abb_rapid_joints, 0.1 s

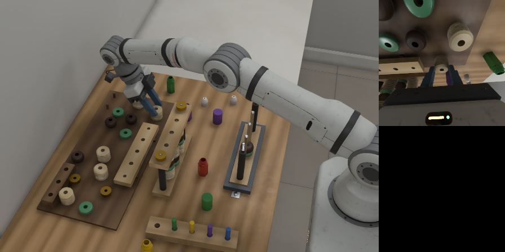R joints 17 73 38 -8 97 -16, 673 -218 49, -48 0 -88, 1 -100 -1, 36. Torso joints 509. Base. Camera 274 777 1082, 19 -66 -72, -96 -27 -1
MoveAbsJ [16.8,72.8,38.0,-8.0,96.9,-16.4], vmax, fine, tool0;
g_MoveTo 35.8;
Set_torso [508.6];
Set_base [0.0,0.0,0.0];

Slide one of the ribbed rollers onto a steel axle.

MoveAbsJ [16.9,72.5,38.2,-8.0,97.0,-16.4], vmax, fine, tool0;
g_MoveTo 0.0;
